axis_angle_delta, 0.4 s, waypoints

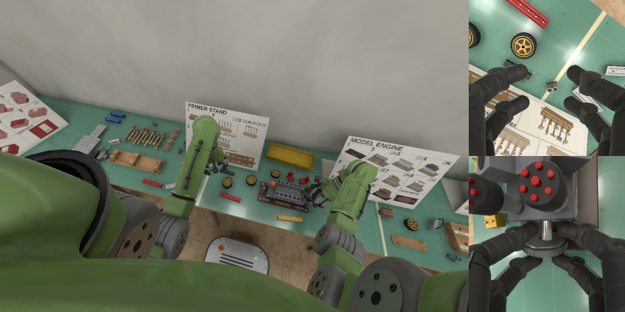R 421 -267 55, -24 38 -89, 96 -1 -27, 17, tips 18 -15 147, 18 18 146, -18 13 147, -18 -13 146. L 401 188 192, -1 0 -100, -50 87 1, 38, tips 19 27 146, 18 -27 146, -18 -26 146, -18 27 147. Base. Camera 98 16 843, 50 13 -85, 26 -97 0

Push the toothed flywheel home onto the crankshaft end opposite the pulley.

right position: -0.2 -0.4 0.0; rotation: -0.22 -0.97 -0.03 1.1; gripper: 1.3; thumb: 0.0 -0.1 -0.1; index: 0.0 -0.3 0.0; middle: 0.0 0.2 0.0; ring: 0.0 -0.2 0.0
left position: 0.0 0.0 0.0; rotation: -0.97 0.23 0.00 0.1; gripper: 3.8; thumb: 0.0 0.0 0.0; index: 0.0 -0.1 0.0; middle: 0.0 -0.1 0.1; ring: 0.0 0.0 -0.1
base: 0.0 0.0 0.0
